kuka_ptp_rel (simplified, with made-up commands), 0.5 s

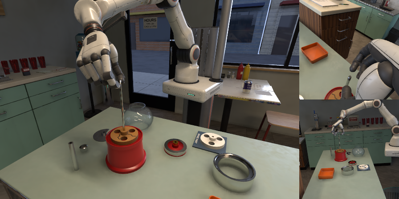R joints 7 30 80 28 75 -81, 702 108 293, -22 33 -92, 77 64 4, 24, tips 23 34 155, 24 98 157, 8 61 105, -14 57 94, -30 55 85. Torso joints 589. Base. Camera 1019 505 450, -70 -61 -38, -65 76 -1

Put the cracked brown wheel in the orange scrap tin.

PTP_REL {A1 -0.04, A2 6.05, A3 5.05, A4 7.91, A5 -8.51, A6 -7.21}
